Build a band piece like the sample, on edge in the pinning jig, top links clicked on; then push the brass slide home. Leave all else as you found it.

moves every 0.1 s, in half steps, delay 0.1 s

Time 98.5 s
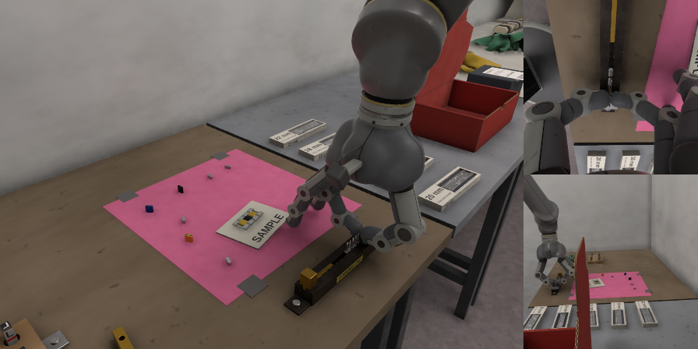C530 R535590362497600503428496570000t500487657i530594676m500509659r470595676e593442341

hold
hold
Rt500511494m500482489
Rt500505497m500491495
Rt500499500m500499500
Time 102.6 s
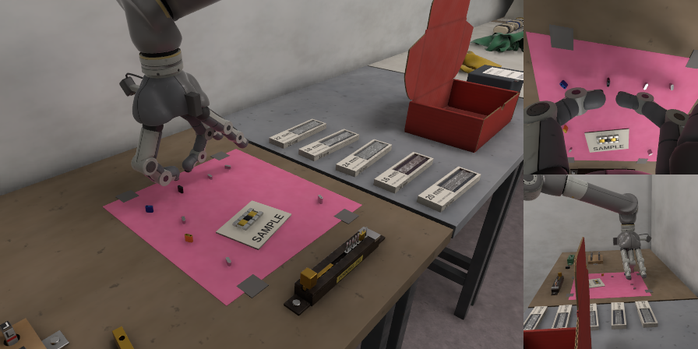C530 R467587401504600505562494578013t500481658i530625657m500517660r470625657e549493352

hold
R498500499
R500500500500500500500
hold
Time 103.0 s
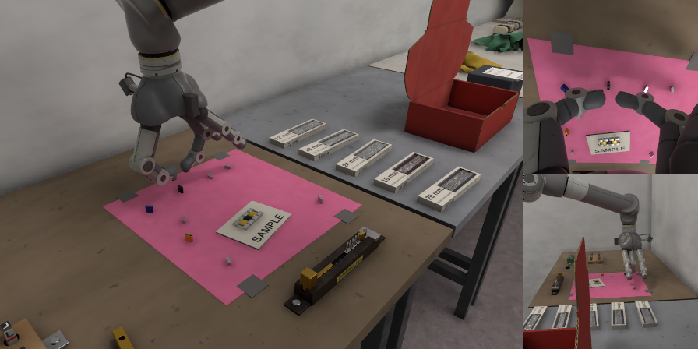C530 R466587402504600504563494578013t500481658i530625657m500517660r470625657e548494353

hold
R500508500
R498520499
R500528500
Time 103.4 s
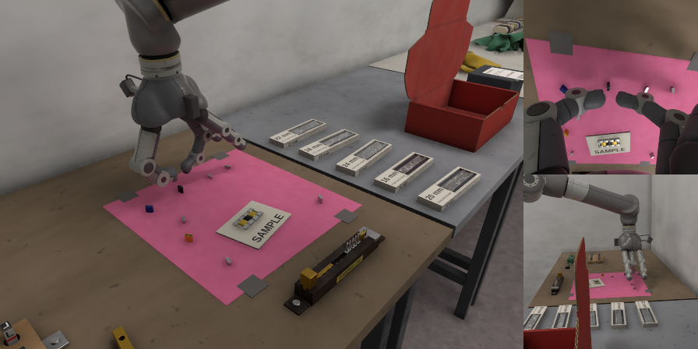C530 R466588402504600504563494578013t500481658i530625657m500517660r470625657e548495353

R500528500
R500524500
R500518500
R500510500
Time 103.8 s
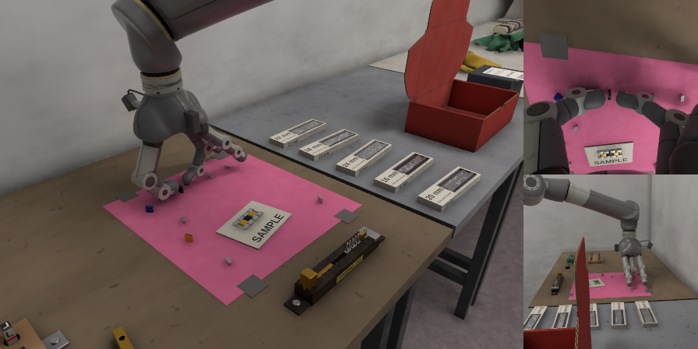C530 R466594402504600504563494577013t500481658i530625657m500517660r470625657e547498354

R500504500
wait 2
Rt500505500m500495500
hold
Rt500505500
